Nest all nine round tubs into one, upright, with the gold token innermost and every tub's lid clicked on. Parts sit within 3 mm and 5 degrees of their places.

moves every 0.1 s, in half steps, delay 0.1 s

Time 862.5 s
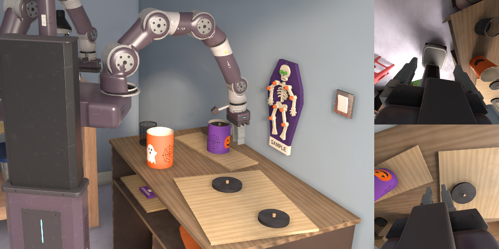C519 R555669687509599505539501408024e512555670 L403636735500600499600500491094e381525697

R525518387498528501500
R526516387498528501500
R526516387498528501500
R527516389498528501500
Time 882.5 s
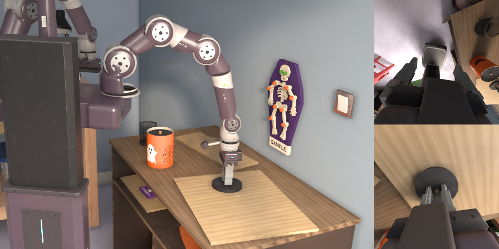C519 R543695656500600500514500401024e517573652 L403636735500600499600500491094e381525696

hold
hold
hold
R498496501
R496482501500498500500
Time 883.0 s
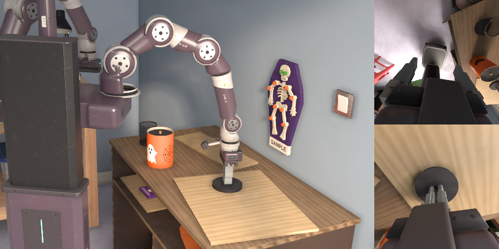C519 R543695656500600500514500401009e517573652 L403636735500600499600500491094e381525696

R493466506
R484448525500492500500
R471436545502484499500
R459432561501478498500
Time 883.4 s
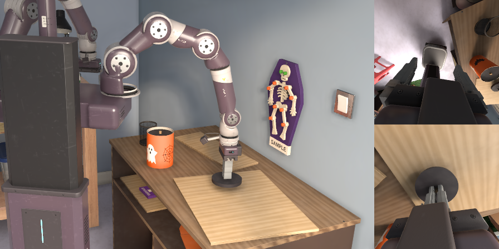C519 R542689659501600500517500401009e515567654 L403636735500600499600500491094e381525697

R449436570501474498500
R442442574502472499500
R438444575502470499500
R433448573502468499500
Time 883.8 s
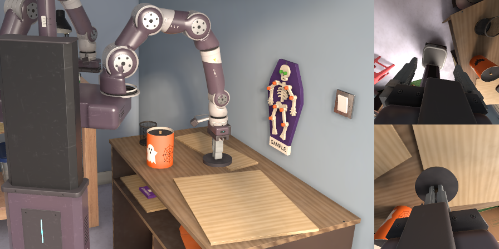C519 R532676673503600501534500406009e507553664 L403636735500600499600500491094e381525697

R430450569502468499500
R425450565502468499500
R420452562502466499500
R415454559502466499500
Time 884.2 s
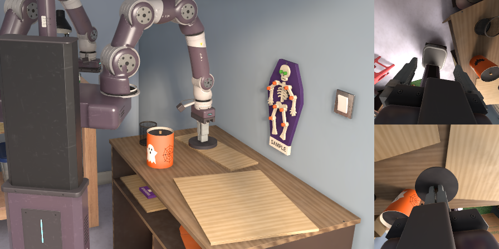C519 R518665688504600502555499416009e495543673 L403636735500600499600500491094e381525696

R412456556502464499500
R408460551504464499500
R407468547504462501500
R411482539502464501500
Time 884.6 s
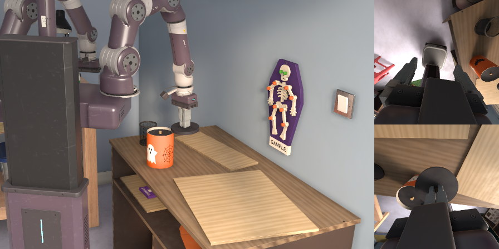C519 R501656700505600504574499433009e480534678 L403636735500600499600500491094e381525696

R421498530502468501500
R445516519502480501500
R471524508502490499500
R488516503500496500500
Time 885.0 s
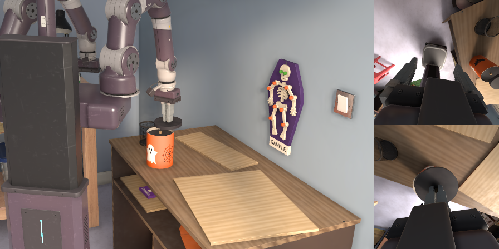C519 R485656706504600507587500450009e471533682 L403636735500600499600500491094e381525696

hold
hold
hold
hold
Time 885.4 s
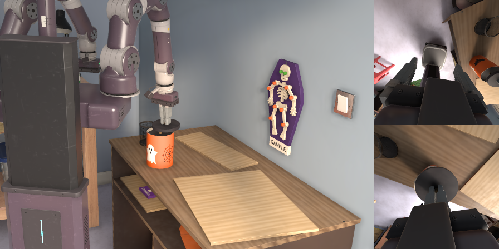C519 R484658707504600507588500452009e471534684 L403636735500600499600500491094e381525696

hold
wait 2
R488502495500496500500
R477504492502494499500
R471508492502492499500
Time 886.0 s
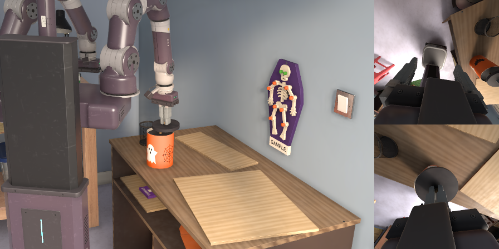C519 R483658707504600507588500453009e471535684 L403636735500600499600500491094e381525696

R469512492500490500500
R478516496
R491516498
R499510504
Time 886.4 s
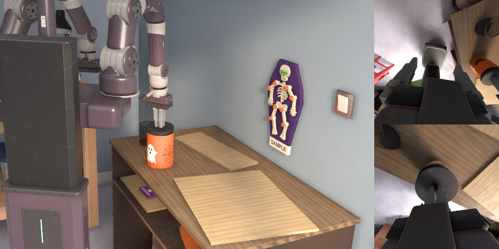C519 R478661705503600507591500458009e469536685 L403636735500600499600500491094e381525696

R502502508
R505496511
R505498509
R502504508
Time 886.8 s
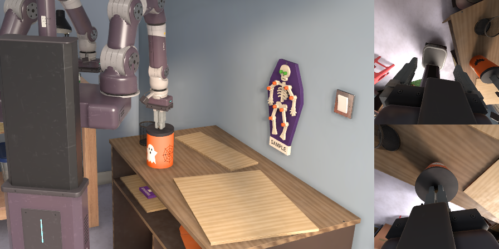C519 R479662707503600507591500458009e469538687 L403636735500600499600500491094e381525696

R502510506500500500500
R501510504493500504500
R501506502487500506500
R500500500489500505500
